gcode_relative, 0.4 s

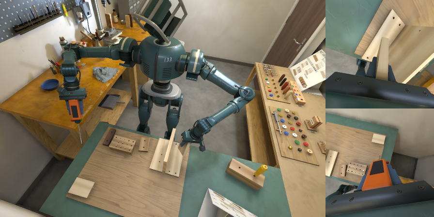R 499 -314 344, 44 13 -89, 44 -90 8, 42. L 400 257 137, 5 -33 -94, 36 -88 32, 18. Base. Camera 907 216 978, -66 -14 -74, -26 96 5

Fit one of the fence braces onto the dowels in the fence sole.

T1 G91 G1 X0.0 Y0.0 Z0.0 A0.0 B0.0 C0.0 S31.8
T2 G91 G1 X-19.1 Y-6.7 Z-14.0 A-2.4 B11.8 C23.2 S0.4
